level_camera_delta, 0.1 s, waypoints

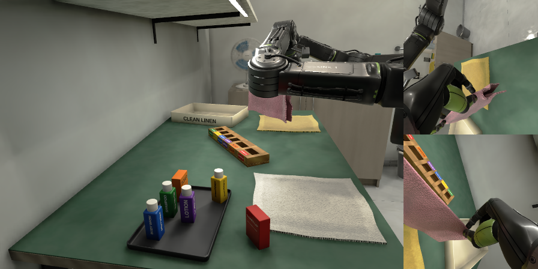R 225 178 1210, -26 92 29, -89 -12 -44, 0, tips 17 35 123, 17 51 123, 7 45 63, -10 43 56, -22 42 51. L 310 178 1022, -26 92 30, -89 -11 -44, 0, tips 14 -38 123, 17 -53 123, 6 -45 63, -10 -43 56, -22 -42 51. Base. Camera 382, -2 32 95, 100 5 0

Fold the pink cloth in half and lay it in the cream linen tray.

R485500527506489505500t505542475i509463474m500500500r500500500l501499501 L504501535506489506500t507460476i508536476m500500500r500500500l501501501
